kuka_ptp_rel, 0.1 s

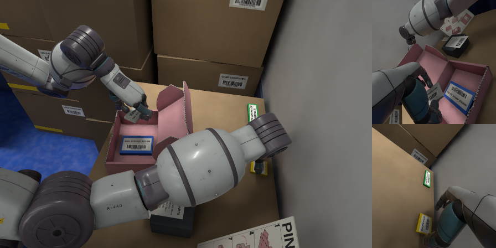R joints 88 6 -29 48 44 -64 -44, 1017 -49 801, 18 -11 -98, 58 82 1, 49, tips 22 10 153, 21 106 155, 8 54 93. L joints 51 24 -25 133 22 -100 5, 612 106 868, 12 17 -98, -85 52 -1, 23, tips 24 -28 133, 25 -89 135, 9 -55 79. Torso joints 399. Base. Camera 689 -439 1415, 11 67 -74, 99 -11 5

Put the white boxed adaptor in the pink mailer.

R: GRIP(49.6)
L: PTP_REL {A1 -1.32, A2 -0.21, A3 -1.40, A4 -0.90, A5 -1.41, A6 2.16, A7 -0.17}
L: GRIP(7.8)
